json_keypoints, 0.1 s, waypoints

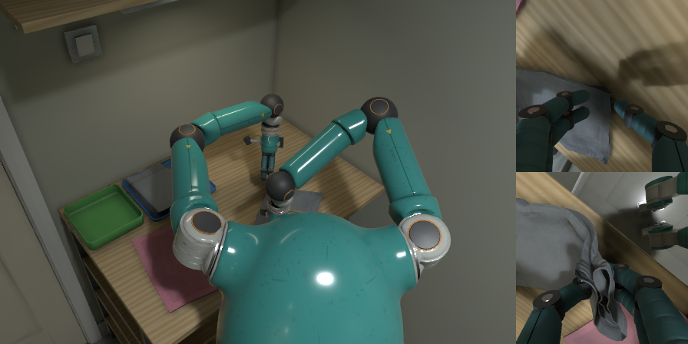R 287 52 870, 18 -3 -98, -97 16 -18, 0, tips 0 -10 145, 12 4 147, -12 5 147. L 536 68 871, -24 -1 -97, 96 -14 -24, 29, tips 0 24 145, 12 -23 146, -12 -23 146. Base. Camera -494 146 1820, 74 -3 -67, 0 -100 4
{"right": {"points": [265.7, 55.7, 987.9, 296.6, 50.0, 871.6, 277.2, 53.2, 868.0], "thumb": [0.0, -9.8, 145.4], "index": [11.5, 4.3, 146.9], "middle": [-11.5, 4.7, 147.2]}, "left": {"points": [565.0, 69.3, 987.4, 559.5, 64.9, 865.1, 512.2, 71.9, 876.9], "thumb": [0.0, 23.5, 145.4], "index": [11.5, -22.8, 146.1], "middle": [-11.5, -22.7, 146.1]}, "base": [0.0, 0.0, 0.000]}

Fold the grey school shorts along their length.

{"right": {"points": [251.1, 57.7, 979.2, 284.7, 51.4, 863.8, 265.0, 54.6, 859.7], "thumb": [0.0, 15.6, 130.7], "index": [11.5, -15.6, 136.0], "middle": [-11.5, -15.8, 135.9]}, "left": {"points": [571.4, 46.2, 954.1, 560.3, 47.8, 832.0, 513.2, 54.5, 846.5], "thumb": [0.0, 23.8, 145.4], "index": [11.5, -23.2, 146.2], "middle": [-11.5, -23.1, 146.2]}}
